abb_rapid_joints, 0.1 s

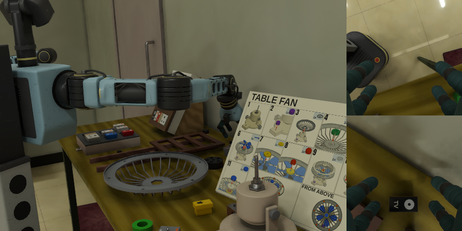R joints 87 79 -93 88 86 -57 97, 558 -479 61, 47 2 -88, 5 -100 0, 67, tips 19 -41 131, 19 42 131, -19 42 131, -19 -42 132. L joints 120 81 -104 136 106 -112 -84, 292 312 150, -17 20 -97, 77 64 0, 77, tips 19 47 131, 19 -46 131, -19 -47 131, -19 47 131. Torso joints 601. Base. Camera -727 -1148 481, 78 58 -23, 59 -81 -6
T_ROB_R: MoveAbsJ [87.5,79.2,-92.8,87.7,86.2,-56.6,97.0], vmax, fine, tool0;
T_ROB_R: g_MoveTo 66.8;
T_ROB_R: Set_thumb [18.6,-41.0,131.3];
T_ROB_R: Set_index [18.6,42.0,131.2];
T_ROB_R: Set_middle [-18.6,42.1,131.2];
T_ROB_R: Set_ring [-18.6,-42.0,131.6];
T_ROB_L: MoveAbsJ [119.5,80.6,-103.9,136.3,105.8,-112.0,-83.8], vmax, fine, tool0;
T_ROB_L: g_MoveTo 77.1;
T_ROB_L: Set_thumb [19.0,46.8,130.7];
T_ROB_L: Set_index [18.6,-46.5,131.2];
T_ROB_L: Set_middle [-18.6,-46.5,131.1];
T_ROB_L: Set_ring [-18.6,46.8,131.4];
Set_torso [601.0];
Set_base [0.0,0.0,0.0];

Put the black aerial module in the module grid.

T_ROB_R: MoveAbsJ [85.8,78.8,-93.5,87.6,85.6,-54.3,97.8], vmax, fine, tool0;
T_ROB_R: g_MoveTo 47.2;
T_ROB_R: Set_thumb [18.6,-29.3,131.3];
T_ROB_R: Set_index [18.6,30.2,131.2];
T_ROB_R: Set_middle [-18.6,30.3,131.1];
T_ROB_R: Set_ring [-18.6,-31.1,131.6];
T_ROB_L: g_MoveTo 77.0;
T_ROB_L: Set_thumb [19.0,47.0,130.6];
T_ROB_L: Set_index [18.6,-46.6,130.8];
T_ROB_L: Set_middle [-18.6,-46.8,131.1];
T_ROB_L: Set_ring [-18.6,46.3,131.1];
